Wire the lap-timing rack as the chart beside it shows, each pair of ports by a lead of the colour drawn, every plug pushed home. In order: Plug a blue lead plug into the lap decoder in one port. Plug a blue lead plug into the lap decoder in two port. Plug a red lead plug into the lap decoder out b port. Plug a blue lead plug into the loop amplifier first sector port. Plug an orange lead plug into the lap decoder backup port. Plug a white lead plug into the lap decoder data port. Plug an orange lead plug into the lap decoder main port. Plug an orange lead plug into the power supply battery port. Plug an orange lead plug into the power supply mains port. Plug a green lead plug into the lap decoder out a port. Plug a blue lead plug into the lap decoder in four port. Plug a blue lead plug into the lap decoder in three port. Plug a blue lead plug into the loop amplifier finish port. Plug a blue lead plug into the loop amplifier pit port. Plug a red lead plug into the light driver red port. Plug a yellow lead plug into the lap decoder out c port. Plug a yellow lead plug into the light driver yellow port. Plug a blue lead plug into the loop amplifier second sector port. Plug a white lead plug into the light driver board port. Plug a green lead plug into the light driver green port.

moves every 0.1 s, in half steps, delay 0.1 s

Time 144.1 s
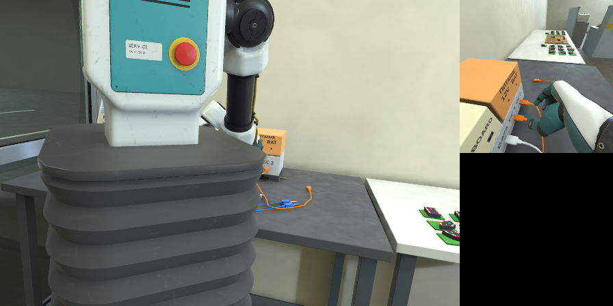C513 R527571542523581555592500461016t515525624i515569625m507543574r490540566l479539559e506550451

R500492496
hold
hold
B500500499
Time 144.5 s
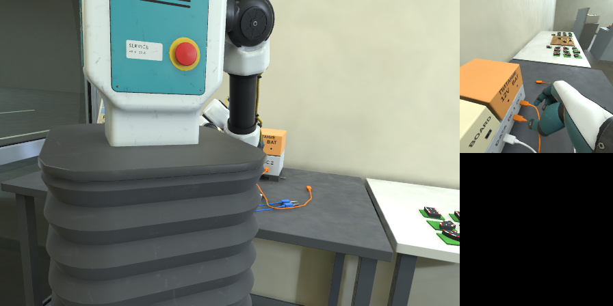C513 R527570541520580556594500466016t515525624i515569625m507543574r490540566l479539559e509551447

B503503491
B507509477
B511516460
B515521446
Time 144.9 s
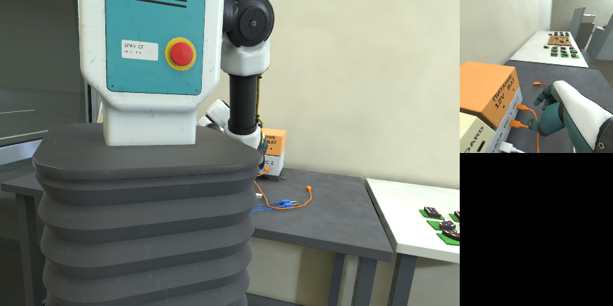C513 R532570538523580555592500462016t515525624i515569625m507543574r490540566l479539559e508551446

B519525436
B521526431
B521526431
B520525434
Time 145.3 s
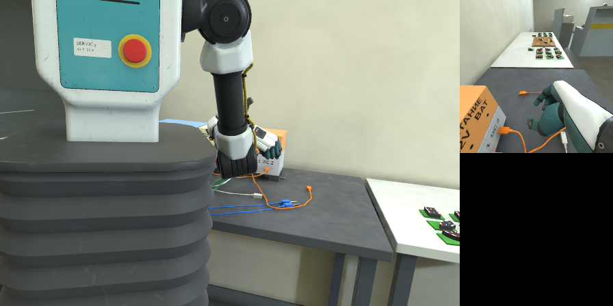C513 R542569528532580551585500447016t515525624i515569625m507543574r490540566l479539559e505551440

B517522442
B513517454
B508511471
B504505487
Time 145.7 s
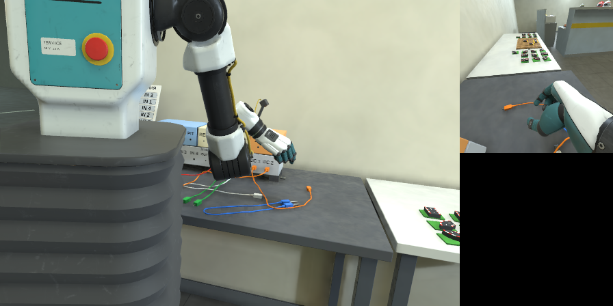C513 R553570516540580544575500434016t515525624i515569625m507543574r490540566l479539559e502551435

hold
hold
hold
hold
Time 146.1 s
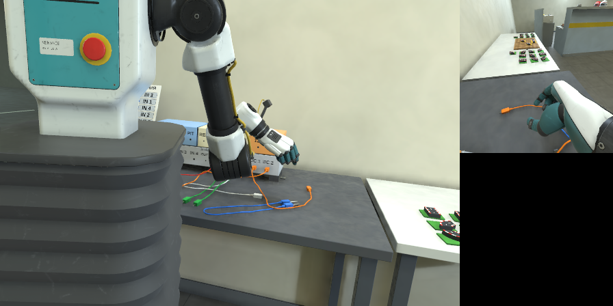C513 R556570514541580543573500432016t515525624i515569625m507543574r490540566l479539559e502551435

hold
hold
hold
hold
